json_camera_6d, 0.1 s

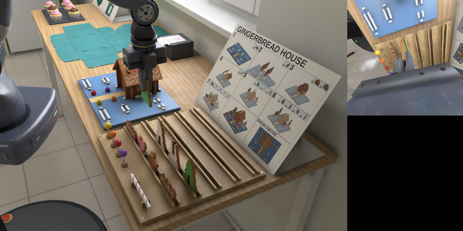R -80 -85 963, -1 82 57, 89 -25 37, 7. Base. Camera 620, 1 -83 -57
{"arm": {"position": [-0.080, -0.085, 0.963], "rotation": [-0.446, -0.509, 0.736, 0.895, -0.245, 0.373], "gripper": 0.007}, "base": [0.000, 0.000, 0.000]}

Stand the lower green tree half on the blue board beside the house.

{"arm": {"position": [-0.089, -0.135, 0.980], "rotation": [-0.447, -0.510, 0.735, 0.895, -0.245, 0.374], "gripper": 0.006}, "base": [0.000, 0.000, 0.000]}
